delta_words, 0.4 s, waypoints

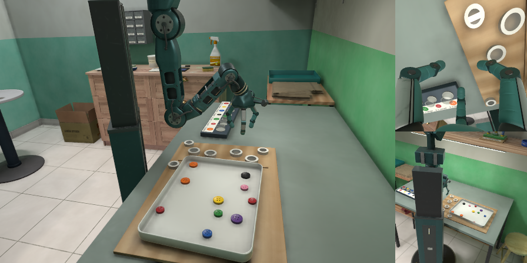R 169 421 976, 0 100 1, -91 0 -41, 72, tips 0 -44 153, 38 22 152, -39 22 152. Base. Camera 509, -2 41 91, 100 4 0

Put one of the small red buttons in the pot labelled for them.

R left 39 near 143 tipnear 1 cw 17 close 1t500500500i500500500m500500500 B500500500
